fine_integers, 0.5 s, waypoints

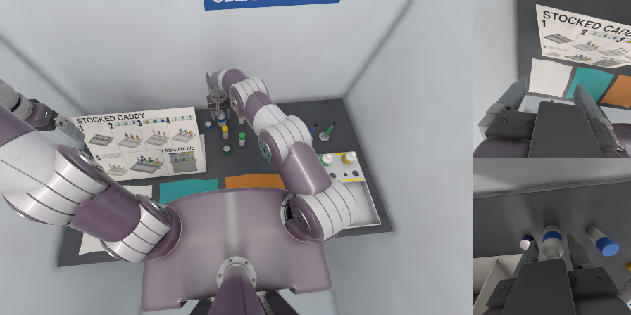R 571 12 61, -2 -1 -100, 9 -100 0, 59. L 337 464 341, 0 0 -100, 0 -100 0, 94. Base. Head -6 66. Camera 3 -4 852, 40 -4 -91, -10 -100 0
57078,1240,6115,31340,1352,-253,5907,33677,46393,34134,31400,-2,-27,9400,0,0,0,-990,11510

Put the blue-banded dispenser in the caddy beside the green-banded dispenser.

57167,1236,4868,31353,1358,-180,5907,33658,46412,34126,31396,-1,-15,9400,2,2,0,-986,11505
